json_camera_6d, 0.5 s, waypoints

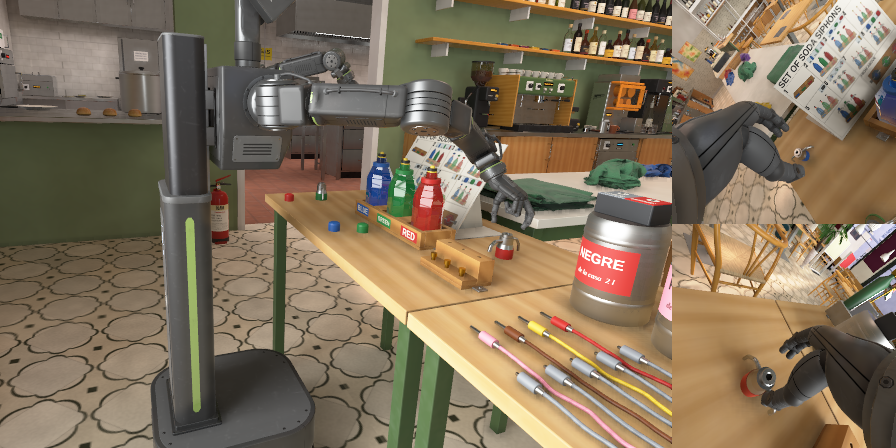R 431 -6 1110, -5 96 27, 84 19 -51, 59, tips 13 4 104, 20 75 106, 6 75 105, -8 34 55, -18 33 50. L 82 -385 1567, -5 96 28, -99 -2 -12, 50, tips 13 -8 105, 20 -70 105, 5 -71 105, -8 -34 55, -18 -33 50. Base. Camera 1123, 5 -96 -28
{"right": {"position": [0.431, -0.006, 1.110], "rotation": [0.547, -0.203, 0.812, 0.836, 0.190, -0.515], "gripper": 0.059, "thumb": [0.013, 0.004, 0.104], "index": [0.020, 0.075, 0.106], "middle": [0.006, 0.075, 0.105], "ring": [-0.008, 0.034, 0.055], "little": [-0.018, 0.033, 0.050]}, "left": {"position": [0.082, -0.385, 1.567], "rotation": [0.114, 0.281, -0.953, -0.992, -0.020, -0.124], "gripper": 0.050, "thumb": [0.013, -0.008, 0.105], "index": [0.020, -0.070, 0.105], "middle": [0.005, -0.071, 0.105], "ring": [-0.008, -0.034, 0.055], "little": [-0.018, -0.033, 0.050]}, "base": [0.000, 0.000, 0.000]}

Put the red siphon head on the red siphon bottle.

{"right": {"position": [0.431, -0.004, 1.111], "rotation": [0.569, -0.196, 0.799, 0.821, 0.196, -0.536], "gripper": 0.056, "thumb": [0.013, 0.006, 0.104], "index": [0.020, 0.073, 0.106], "middle": [0.006, 0.072, 0.105], "ring": [-0.008, 0.034, 0.055], "little": [-0.017, 0.032, 0.050]}, "left": {"position": [0.082, -0.385, 1.567], "rotation": [0.114, 0.281, -0.953, -0.992, -0.019, -0.124], "gripper": 0.050, "thumb": [0.012, -0.009, 0.105], "index": [0.020, -0.071, 0.105], "middle": [0.006, -0.070, 0.106], "ring": [-0.008, -0.034, 0.055], "little": [-0.017, -0.032, 0.049]}, "base": [0.000, 0.000, 0.000]}
